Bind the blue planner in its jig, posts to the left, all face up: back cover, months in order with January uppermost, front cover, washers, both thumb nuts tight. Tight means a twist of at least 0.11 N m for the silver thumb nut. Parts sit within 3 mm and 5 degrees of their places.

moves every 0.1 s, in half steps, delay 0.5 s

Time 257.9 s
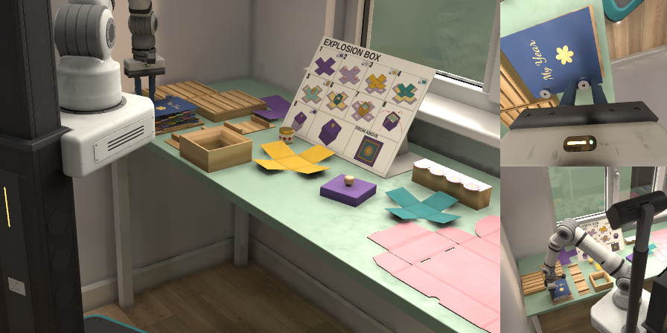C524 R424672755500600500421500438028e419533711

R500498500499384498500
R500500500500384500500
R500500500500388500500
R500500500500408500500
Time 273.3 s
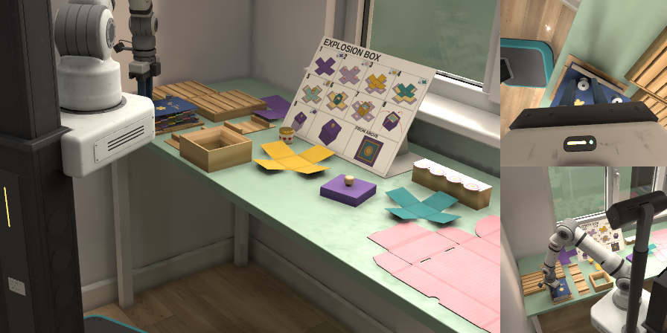C524 R424673755500600500513500599029e419533711

R500500500499384498500
R499500498500384500500
R499500498500386500500
R502498499500386500500
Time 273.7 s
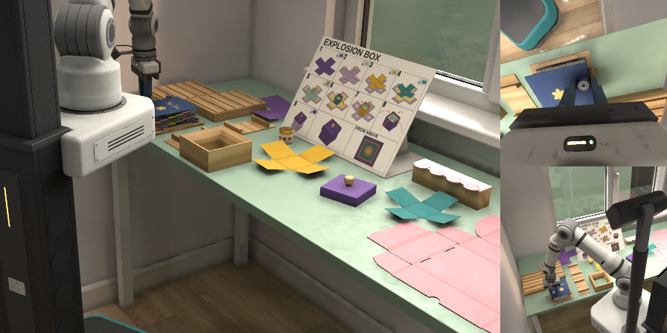C524 R424673755500600500436500577029e419533711

R500498500500384500500
R500500500500384500500
R500500500502384499500
R500500500502386499500
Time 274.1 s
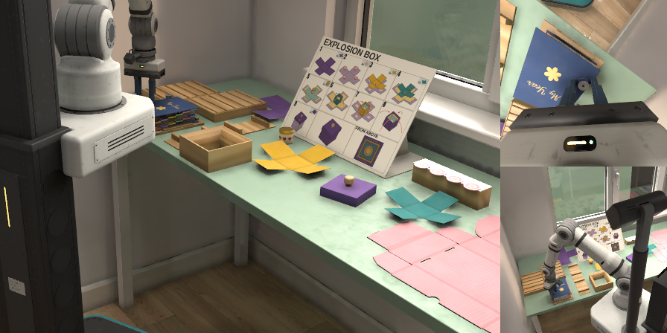C524 R424673755500600500400500505029e419533711

R500500500500386500500
R500500500500384500500
R500500500500384500500
R502498499502386499500
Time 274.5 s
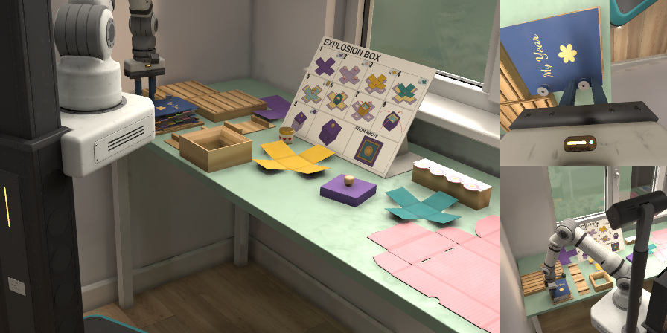C524 R424673755500600500428500430029e419533711

R500498500502386499500
R500500500500384500500
R500500500499388498500
R500500500500408500500
